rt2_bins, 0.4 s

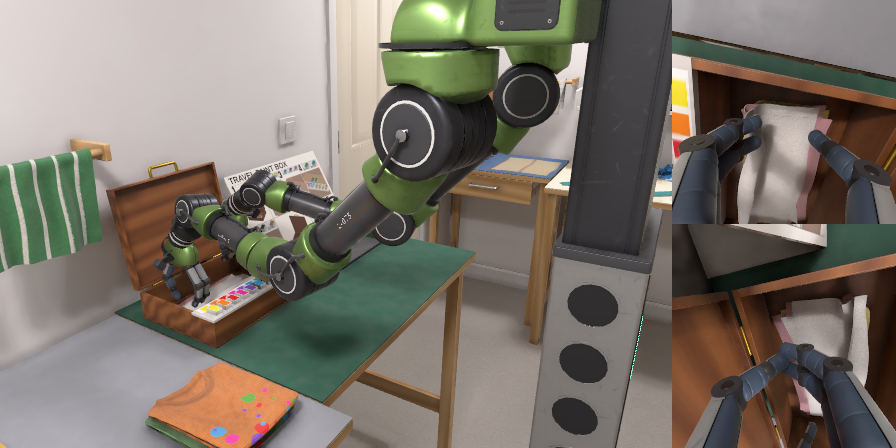R 786 -73 92, 26 7 -96, -96 10 -25, 0, tips 0 -4 144, 12 4 146, -12 4 146. L 740 109 59, -4 0 -100, 100 9 -4, 50, tips 0 36 146, 12 -32 146, -12 -32 146. Base. Camera -173 839 640, 52 -78 -34, -84 -55 -2

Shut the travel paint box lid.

0 128 128 128 128 128 128 255 128 127 128 128 128 128 128 129 127 130 127 150 128 117 128 154 128 132 129 128 125 128 128 124 129 128 128 128
